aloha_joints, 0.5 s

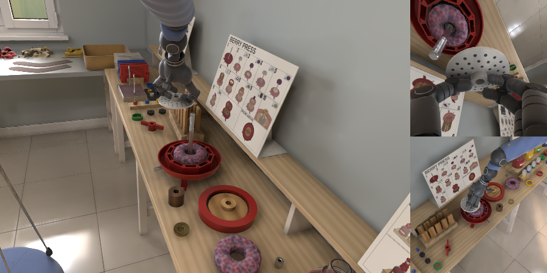R joints 98 53 -113 117 -42 -6 22, 755 -167 1046, 30 42 -86, -63 76 16, 22, tips 0 -23 159, 15 25 160, -15 18 158. Torso joints 836. Base. Camera 306 -1027 1452, 48 72 -50, 85 -52 8
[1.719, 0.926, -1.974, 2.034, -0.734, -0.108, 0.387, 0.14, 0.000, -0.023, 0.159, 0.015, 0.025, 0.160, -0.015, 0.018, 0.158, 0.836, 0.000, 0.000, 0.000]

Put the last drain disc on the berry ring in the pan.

[1.746, 1.025, -1.989, 2.003, -0.754, -0.096, 0.400, 0.04, 0.000, -0.018, 0.156, 0.015, 0.017, 0.158, -0.015, 0.017, 0.158, 0.834, 0.000, 0.000, 0.000]
